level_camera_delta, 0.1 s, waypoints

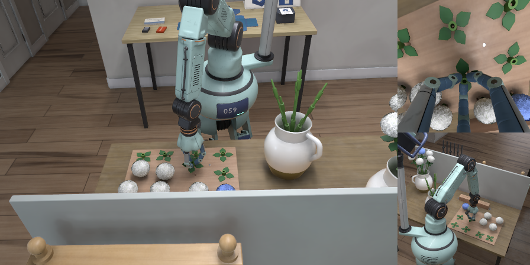R -77 871 905, 0 100 0, 66 0 -75, 9, tips 0 -12 146, 12 7 146, -10 5 146. Base. Camera 930, -4 63 78, 100 6 0

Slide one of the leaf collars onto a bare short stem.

R500496500500499500491t500514492i481489488m519491488 B500500500
